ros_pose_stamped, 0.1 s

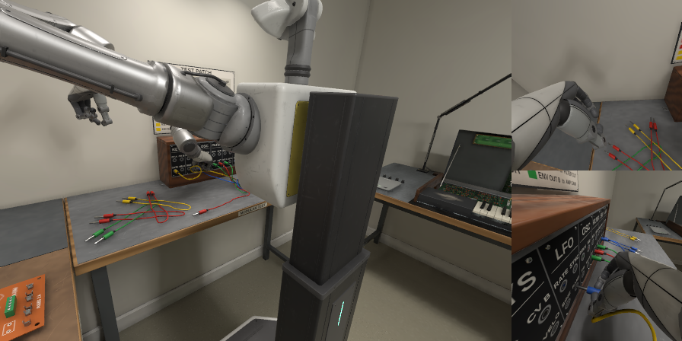R 626 -18 80, 47 -2 -88, -4 -100 0, 0, tips 18 39 122, 19 61 123, 7 49 68, -12 46 60. L 502 375 334, 12 -23 -97, -88 -47 0, 5, tips 17 -35 122, 19 -66 123, 7 -47 80, -11 -43 71. Base. Camera -348 485 451, 71 -63 -32, -65 -76 6
right_pose: {position: {x: 0.6258, y: -0.0177, z: 0.0796}, orientation: {x: 0.970, y: -0.019, z: 0.244, w: 0.007}}
right_gripper: {position: 0.0000}
right_thumb: {thumb_x: 0.0178, thumb_y: 0.0392, thumb_z: 0.1219}
right_index: {index_x: 0.0190, index_y: 0.0613, index_z: 0.1228}
right_middle: {middle_x: 0.0072, middle_y: 0.0487, middle_z: 0.0675}
right_ring: {ring_x: -0.0116, ring_y: 0.0463, ring_z: 0.0601}
left_pose: {position: {x: 0.5022, y: 0.3753, z: 0.3339}, orientation: {x: 0.850, y: -0.511, z: 0.110, w: 0.068}}
left_gripper: {position: 0.0051}
left_thumb: {thumb_x: 0.0172, thumb_y: -0.0355, thumb_z: 0.1223}
left_index: {index_x: 0.0188, index_y: -0.0662, index_z: 0.1234}
left_middle: {middle_x: 0.0067, middle_y: -0.0473, middle_z: 0.0799}
left_ring: {ring_x: -0.0107, ring_y: -0.0431, ring_z: 0.0709}
base: {forward: 0.0000, left: 0.0000, turn_left: 0.000}

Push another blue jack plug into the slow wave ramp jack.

right_pose: {position: {x: 0.6294, y: -0.0176, z: 0.0795}, orientation: {x: 0.970, y: -0.023, z: 0.243, w: 0.009}}
right_thumb: {thumb_x: 0.0205, thumb_y: 0.0660, thumb_z: 0.1084}
right_index: {index_x: 0.0241, index_y: 0.0369, index_z: 0.1062}
right_middle: {middle_x: 0.0072, middle_y: 0.0483, middle_z: 0.0678}
right_ring: {ring_x: -0.0116, ring_y: 0.0461, ring_z: 0.0603}
left_pose: {position: {x: 0.5024, y: 0.3753, z: 0.3338}, orientation: {x: 0.850, y: -0.512, z: 0.109, w: 0.068}}
left_gripper: {position: 0.0048}
left_thumb: {thumb_x: 0.0176, thumb_y: -0.0360, thumb_z: 0.1222}
left_index: {index_x: 0.0188, index_y: -0.0653, index_z: 0.1233}
left_middle: {middle_x: 0.0068, middle_y: -0.0473, middle_z: 0.0801}
left_ring: {ring_x: -0.0107, ring_y: -0.0431, ring_z: 0.0705}
base: {forward: 0.0001, left: 0.0000, turn_left: 0.000}
